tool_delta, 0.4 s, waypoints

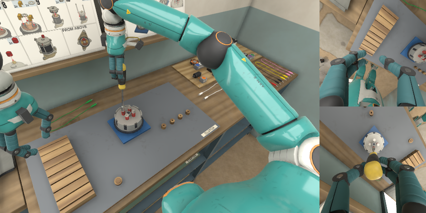R -108 379 507, 1 100 0, -3 0 -100, 22, tips 0 -19 145, 12 22 147, -12 18 146. L -272 400 231, 0 100 0, 39 0 92, 30, tips 0 24 145, 12 -23 147, -12 -23 147. Base. Camera 692, 7 73 68, 100 -9 0

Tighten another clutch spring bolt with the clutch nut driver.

R502501499500499589485t500510497i500490497m500494498 L500500500500500500499t500500500i500501500
